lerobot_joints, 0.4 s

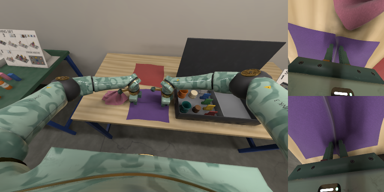R joints 83 16 -118 76 -113 67 -43, 479 -99 13, 0 0 -100, 100 -2 0, 18. L joints 69 20 -95 75 -135 84 124, 480 97 13, 0 0 -100, 100 -3 0, 19. Torso joints 380. Base. Head 5 55. Camera 122 6 606, 57 5 -82, 9 -100 0
{"right_j1.pos": 82.8, "right_j2.pos": 15.7, "right_j3.pos": -118.2, "right_j4.pos": 75.6, "right_j5.pos": -113.3, "right_j6.pos": 66.9, "right_j7.pos": -42.8, "right_grip.pos": 17, "left_j1.pos": 69.1, "left_j2.pos": 19.5, "left_j3.pos": -95.2, "left_j4.pos": 75.2, "left_j5.pos": -135.4, "left_j6.pos": 84.1, "left_j7.pos": 124.4, "left_grip.pos": 17, "t1.pos": 379.7, "forward.pos": 0.0, "left.pos": 0.0, "turn_left.pos": 0.0, "pan.pos": 4.9, "tilt.pos": 55.0}

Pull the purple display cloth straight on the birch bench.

{"right_j1.pos": 82.4, "right_j2.pos": 15.7, "right_j3.pos": -118.2, "right_j4.pos": 75.2, "right_j5.pos": -113.3, "right_j6.pos": 66.5, "right_j7.pos": -43.0, "right_grip.pos": 11, "left_j1.pos": 69.0, "left_j2.pos": 19.5, "left_j3.pos": -95.4, "left_j4.pos": 75.2, "left_j5.pos": -135.5, "left_j6.pos": 84.0, "left_j7.pos": 124.5, "left_grip.pos": 12, "t1.pos": 379.3, "forward.pos": 0.1, "left.pos": 0.1, "turn_left.pos": 0.0, "pan.pos": 4.8, "tilt.pos": 55.0}
